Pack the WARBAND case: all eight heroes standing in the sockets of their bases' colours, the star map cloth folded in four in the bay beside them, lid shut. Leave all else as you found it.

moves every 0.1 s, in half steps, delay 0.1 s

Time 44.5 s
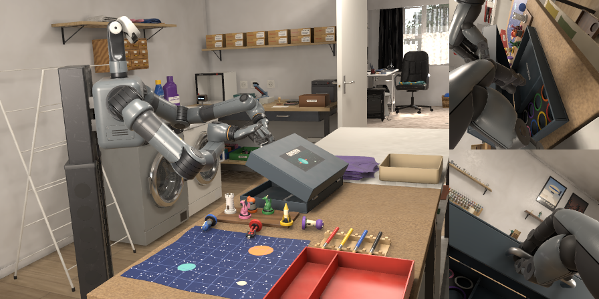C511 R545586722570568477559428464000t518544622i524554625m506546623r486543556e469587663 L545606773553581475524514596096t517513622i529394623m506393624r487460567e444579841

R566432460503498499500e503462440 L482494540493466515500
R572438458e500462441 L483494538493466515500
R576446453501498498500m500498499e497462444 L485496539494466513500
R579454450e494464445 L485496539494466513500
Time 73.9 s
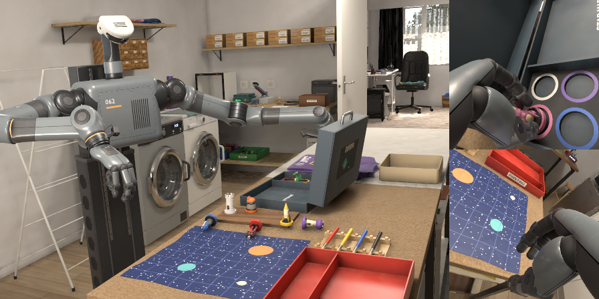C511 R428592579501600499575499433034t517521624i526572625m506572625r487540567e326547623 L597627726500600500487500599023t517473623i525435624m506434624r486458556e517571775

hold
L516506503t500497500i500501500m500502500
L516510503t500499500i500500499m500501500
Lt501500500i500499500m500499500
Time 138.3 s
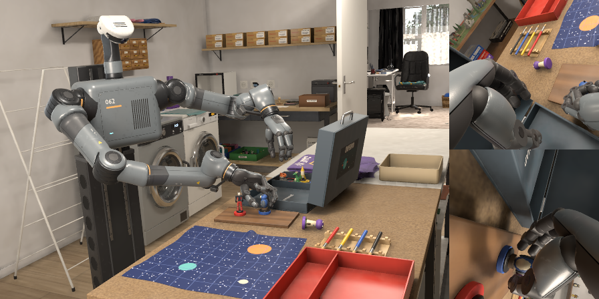C511 R526625650535557426591499542046t517517623i526578625m506581624r487540564e410587646 L541592668501600500452501588045t516484624i526423625m506423624r487460567e517565781

R495486522m500497500
R494484524i500499500r500500502
R491478529
R491470535
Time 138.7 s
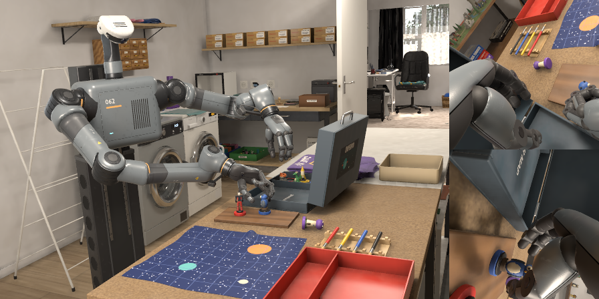C511 R524620655535557426591499542046t517515623i526578625m506578624r487540566e409588646 L541592668501600500452501588045t516484624i526423625m506423624r487460567e517565781

R497464521
R510462493
R512458464502502501500
R503448444504506502500
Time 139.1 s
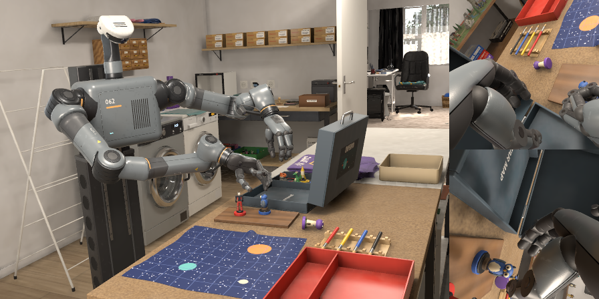C511 R523611654535557426591499542046t517515623i526578625m506578624r487540567e410585643 L541592668501600500452501588045t516484624i526423625m506423624r487460567e517565781

R482450437509512500500e447486439
R454468436519520497500e423502441
R434482437524526495500e407518449
R422490439526528496500
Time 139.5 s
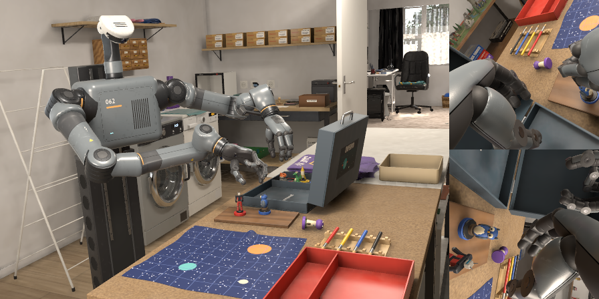C511 R514603640526566430595493529046t517515623i526578625m506578624r487540567e402584636 L541592668501600500452501588045t516484624i526423625m506423624r487460567e517565781

R419492437526528496500
R419492437526528496500
R417492436523528497500
R416494438525528498500
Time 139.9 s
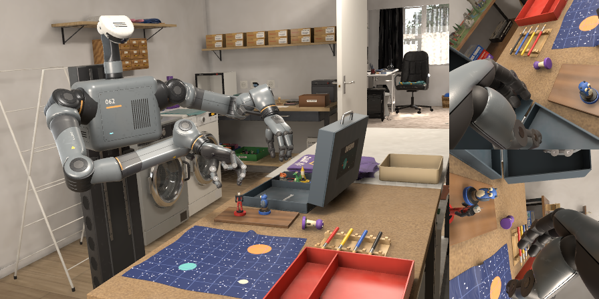C511 R495600627515578439599487508046t517515623i526578625m506578624r487540567e386589631 L541592668501600500452501588045t516484624i526423625m506423624r487460567e517565781

R416492438526530496500e390506481
R417492436526530496500
R417492436526528496500
R417492436525528498500
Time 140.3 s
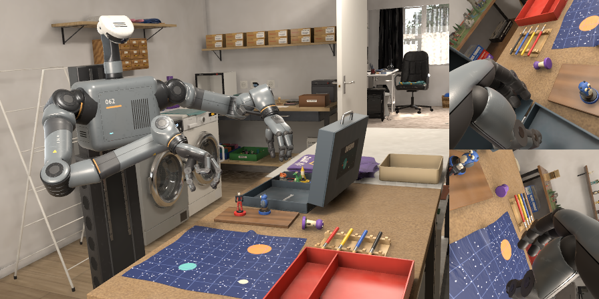C511 R476598613506588454598485484046t517515623i526578625m506578624r487540567e371590629 L541592668501600500452501588045t516484624i526423625m506423624r487460567e517565781

R417492436525528498500
R417492436526528496500
R417494436526528496500
R416492434525528498500
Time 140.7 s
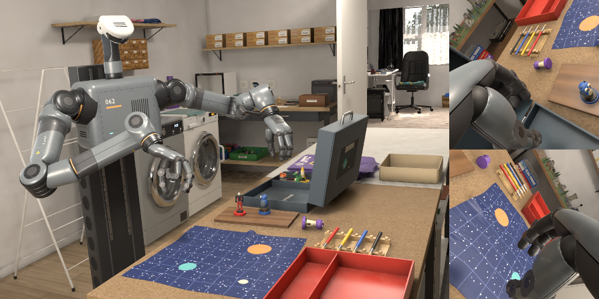C511 R456596599501596471592487462046t517515623i526578625m506578624r487540567e357589629 L541592668501600500452501588045t516484624i526423625m506423624r487460567e517565781

R416492434525528498500
R415492435526528496500
R420492440523526497500
R426494445523526497500
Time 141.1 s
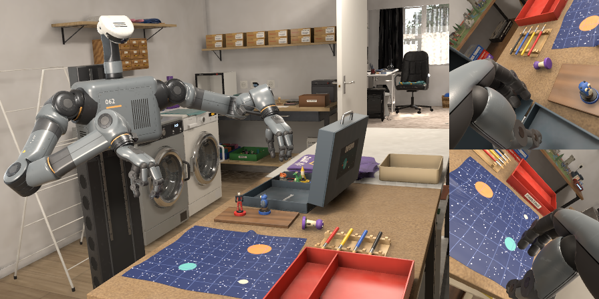C511 R437594585500599490582494443046t517515623i526578625m506578624r487540567e346587631 L541592668501600500452501588045t516484624i526423625m506423624r487460567e517565781

R444496455519520497500
R463498470511512500500
R481500485506508501500
R495502496
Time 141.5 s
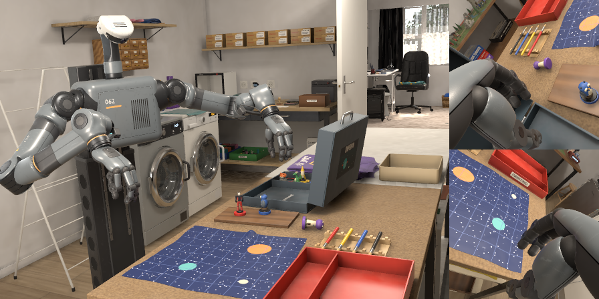C511 R427593578501600500575499433046t517515623i526578625m506578624r487540567e342586631 L541592668501600500452501588045t516484624i526423625m506423624r487460567e517565781

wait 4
R505502502
hold
R505502502
hold
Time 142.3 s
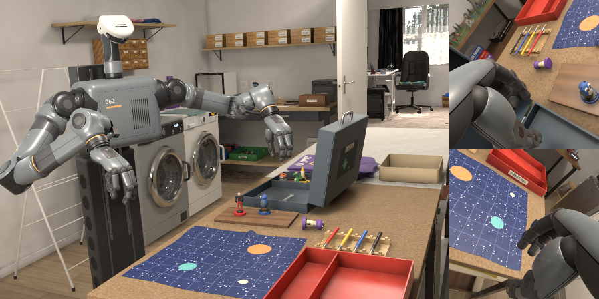C511 R427593578500600500574500433046t517515623i526578625m506578624r487540567e342586631 L541592668501600500452501588045t516484624i526423625m506423624r487460567e517565781

hold
L489512495499504502500t501499500
L472520485499508502500t501495500i500502500m500502500r500500499
L454528475499514502500t500499500i500501500m500501500r500500501
L441532465499518502500t500496500i500502500m500501500r500500499
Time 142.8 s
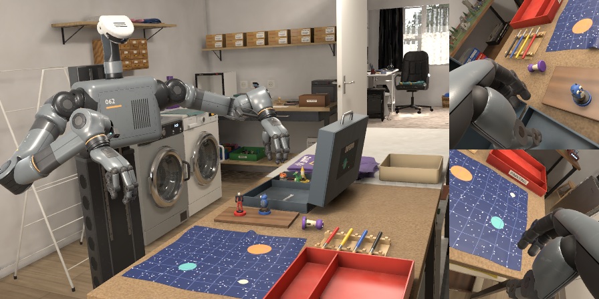C511 R427593578500600500574499433046t517515623i526578625m506578624r487540567e342586631 L535595665500600499457501590041t517481624i526424625m506425624r487460566e517567779

L435536460500520500500t500501500i500501500m500499500r500500501
L431538458500520500500
L429540457500522500500
L431540458500522500500i500499500
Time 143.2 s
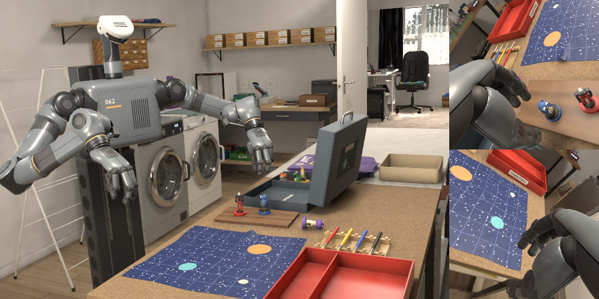C511 R427593578500600500574500433046t517515623i526578625m506578624r487540567e342586631 L519602655501600499472501596041t517482624i526425625m506424624r487460567e517573772

L437536460500520500500
L445530466500516500500
L461524476502512501500
L477518487501508503500
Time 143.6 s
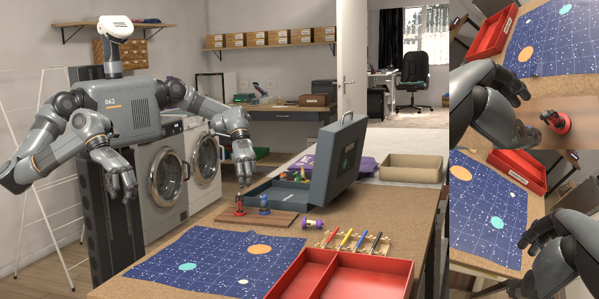C511 R427593578500600500574500433046t517515623i526578625m506578624r487540567e342586631 L506609647501600500485500599042t517482624i526424625m506424624r487460567e516578764

L491510496499504502500
L500506500
hold
hold
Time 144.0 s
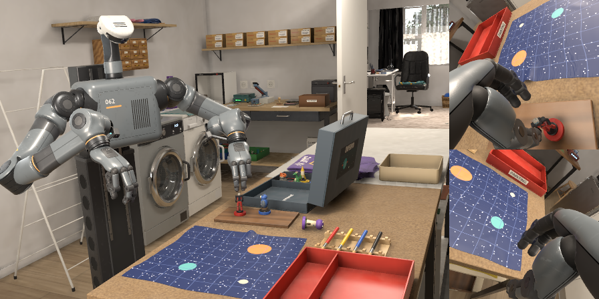C511 R427593578500600500574499433046t517515623i526578625m506578624r487540567e342586631 L505609646501600500486500599042t517482624i526424625m506424624r487460567e516578763

L504526502
L504550502
L504562502
L504562502t500497500i500503500m500502500
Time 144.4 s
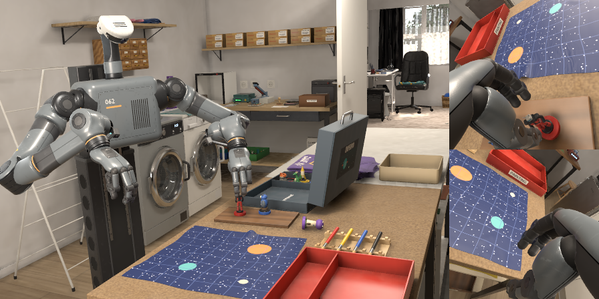C511 R427593578500600500574500433046t517515623i526578625m506578624r487540567e342586631 L505619646501600500486500599042t517482624i526424625m506424624r487460567e514581764

L503554503t500495500i500505500m500504500
L504540502
L504524502i500504500m500504500
Lt500498500i500501500m500501500r500500499
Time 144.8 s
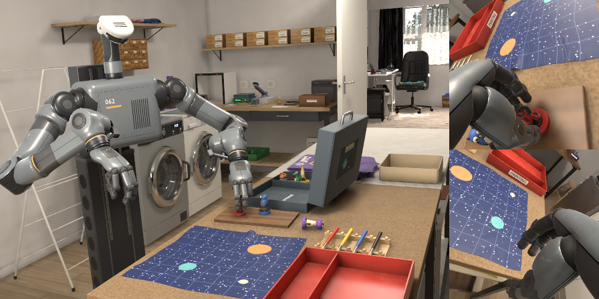C511 R427593578501600500574500433046t517515623i526578625m506578624r487540567e342586631 L505625646501600500486500599033t517478624i526429625m506428624r487460567e512584764

L503504503t500494499i500503500m500502500r500500497
Lt500496500i500503500m500504500r500500499
Lt500496500i500505500r500500501
Lt500497500i500505500m500504500
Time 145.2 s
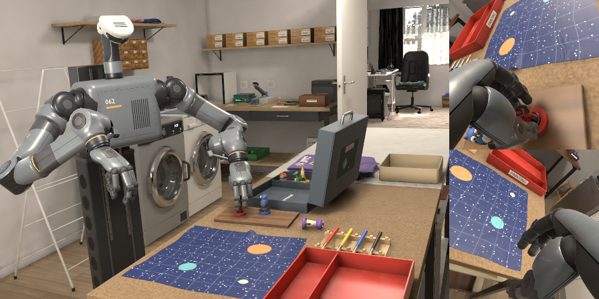C511 R427593578501600500574500433046t517515623i526578625m506578624r487540567e342586631 L505625646501600500486501599025t517473623i525432625m506431624r487460566e512584764

Lt500497500i500505500m500504500r500500501
Lt500497500i500505500m500504500
Lt500497500i500505500m500504500
Lt500496500i500505500m500504500
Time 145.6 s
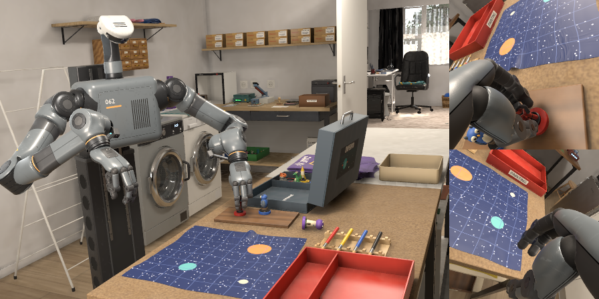C511 R427593578501600500574500433046t517515623i526578625m506578624r487540567e342586631 L505625646501600500486501599015t517470623i525439625m506436624r487460567e512584764

Lt500496500i500505500m500504500
Lt500496500i499505500m500504500
Lt500496500i499506500m500504500
Lt500501500i500501499m500504500
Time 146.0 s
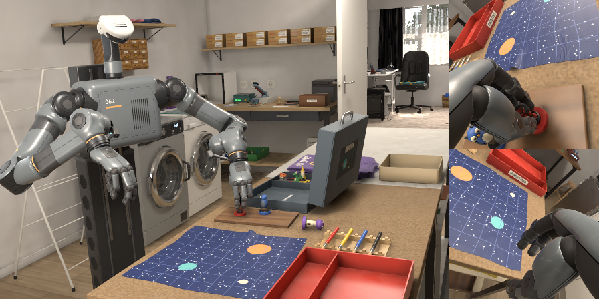C511 R427593578501600500574500433046t517515623i526578625m506578624r487540567e342586631 L505625646501600500486501599008t517467624i524443625m506441624r487460567e512584764

Li500500499m500504500
Lt500497499i500503499m500500499
Lt500491498i499506499m500500499r500500498
Lt501487497i499507499m500502499r500500497
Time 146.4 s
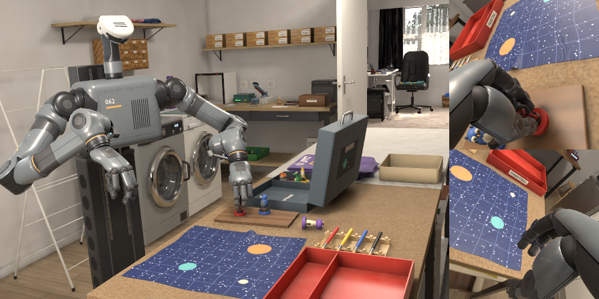C511 R427593578501600500574500433046t517515623i526578625m506578624r487540567e342586631 L505625646501600500486501599008t517467624i524444625m506442624r487460567e512584764

Li499507498m500504499
L504500502r500500497
L504482502m500504498r500500497
L504458502
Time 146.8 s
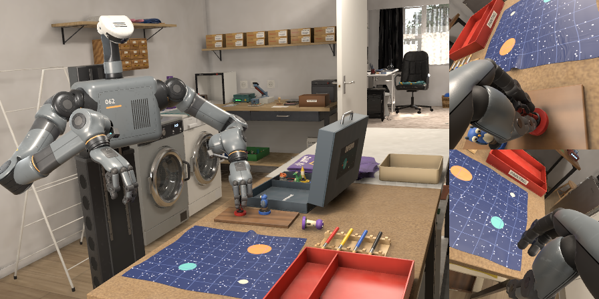C511 R427593578500600500574500433046t517515623i526578625m506578624r487540567e342586631 L505623646501600500486501599006t516466624i524445625m506442624r487460563e513583764

L505430504500498500500r500500497
L511416514500496500500
L530430540
L552456565501496503500i499507497r500499497
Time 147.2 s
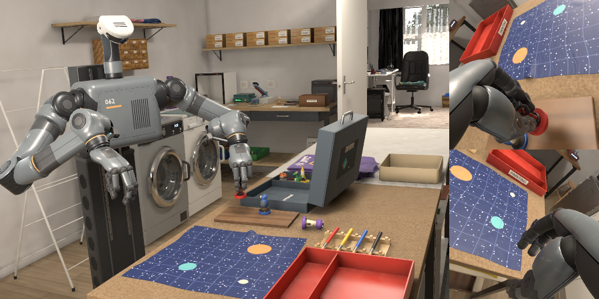C511 R427593578501600500574500433046t517515623i526578625m506578624r487540567e342586631 L508607650502600499484501599006t516466624i524445625m506442624r487460560e516577767

L566480582501496503500
L571496587e500458557
L571504587500498500500
L570506589502496501500t502489497r500499499
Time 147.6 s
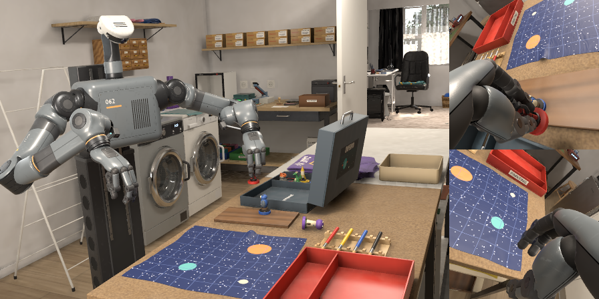C511 R428593578501600500574499433046t517515623i526578625m506578624r487540567e342586631 L522604668501600499482501598006t516466624i524445625m506442624r487459557e514566785

L565504589
L563504590502498501500
L559504593
L554502595499498502500e467486544
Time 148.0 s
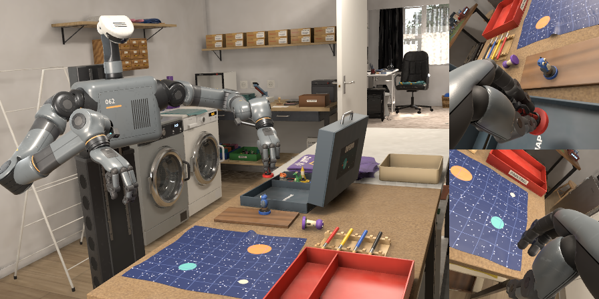C511 R427593578501600500574500433046t517515623i526578625m506578624r487540567e342586631 L536604688501600499479501598006t516466624i524445625m506442624r487458557e507558800

L549502595e461502542
L549502597502498501500
L546502598
L543502599502496501500
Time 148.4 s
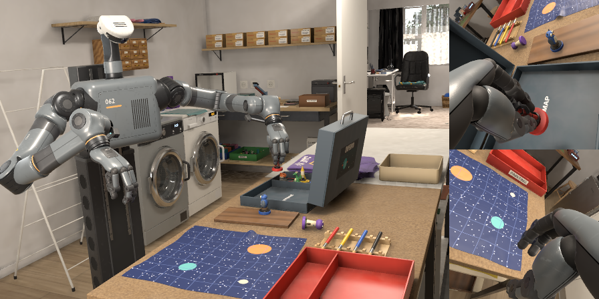C511 R427593578501600500574500433046t517515623i526578625m506578624r487540567e342586631 L546604709501600499477501597006t516466624i524445625m506442624r487458556e496561810

L540504601
L537504602502498501500
L539502603502498501500
L538504601502496501500e462494525
